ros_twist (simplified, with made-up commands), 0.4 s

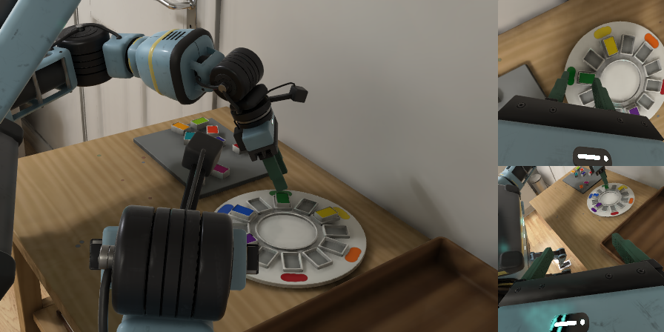R 388 -205 1088, 14 79 -60, 98 -19 -2, 110. L 655 244 881, 40 -12 -91, -31 -95 -1, 44. Base. Camera 304 -690 1474, 26 83 -50, 96 -26 6

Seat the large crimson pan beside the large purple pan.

right_twist: {linear: {x: 0.000, y: 0.000, z: 0.000}, angular: {x: 0.00, y: 0.00, z: 0.00}}
right_gripper: {position: 0.110}
left_twist: {linear: {x: -0.014, y: 0.157, z: 0.040}, angular: {x: -0.01, y: 0.00, z: -0.67}}
left_gripper: {position: 0.047}
cmd_vel: {linear: {x: 0.000, y: 0.000}, angular: {z: 0.000}}
